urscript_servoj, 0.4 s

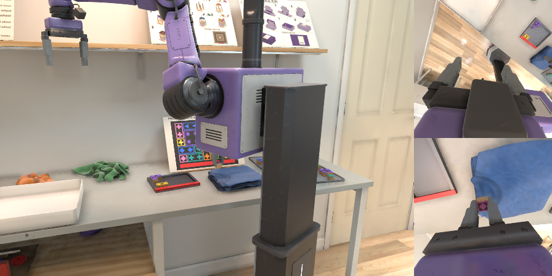R joints 101 52 54 129 56 77 77, 359 -177 107, 0 -1 -100, -36 -93 1, 24. L joints 159 -16 -48 83 63 -114 -6, 442 408 539, 0 0 -100, 0 -100 0, 94. Torso joints 829. Base. Camera -539 753 526, 70 -67 -23, -69 -72 0
servoj([1.7617, 0.9150, 0.9392, 2.2521, 0.9714, 1.3419, 1.3365]) # right
rq_move(189) # right
servoj([2.7739, -0.2722, -0.8437, 1.4545, 1.1043, -1.9848, -0.1007]) # left
rq_move(0) # left
set_torso([0.829])
set_base([0.000, 0.000, 0.0000])

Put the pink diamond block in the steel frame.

servoj([1.6370, 0.5847, 1.0639, 1.9271, 1.0853, 1.3059, 1.3330]) # right
rq_move(207) # right
servoj([2.7749, -0.2725, -0.8429, 1.4550, 1.1052, -1.9868, -0.0990]) # left
set_base([0.000, 0.000, -0.0002])
